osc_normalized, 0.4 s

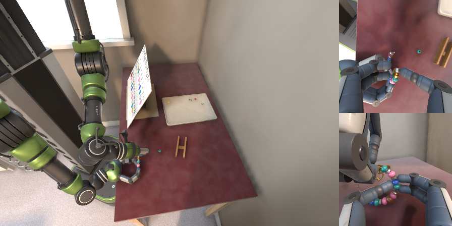R 432 -100 40, 88 48 -2, 47 -88 -5, 6, tips 0 -12 129, 12 12 131, -12 11 130. L 405 -69 79, 4 33 -94, 86 48 20, 16, tips 0 17 129, 12 -16 131, -12 -16 130. Base. Camera 625 -303 732, -20 61 -77, 94 35 2

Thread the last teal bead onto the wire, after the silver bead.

[0.000, 0.000, 0.000, 0.000, 0.000, 0.000, 1.00, 0.000, 0.000, 0.000, 0.000, 0.000, 0.000, 0.000, 0.000, 0.000, 0.000, 0.000, 0.000, 0.000, 0.000, 0.000, 0.74, 0.000, 0.000, 0.000, 0.000, 0.000, 0.000, 0.000, 0.000, 0.000, 0.000, 0.000, 0.000]
